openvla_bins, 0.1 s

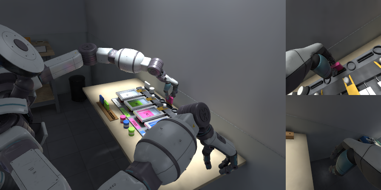R 276 271 758, -4 88 47, 97 14 -19, 26, tips 21 35 153, 34 81 154, 9 81 154. L 180 13 1343, -3 89 46, -87 20 -44, 9, tips 22 -44 153, 30 -72 154, 6 -73 154. Base. Camera 1616, 4 -88 -46

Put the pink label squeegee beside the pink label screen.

128 128 128 128 128 128 56 128 128 128 128 128 128 128 128 128 128 129 129 129 127 127 0 128 128 128 128 128 128 128 128 128 128 128 128
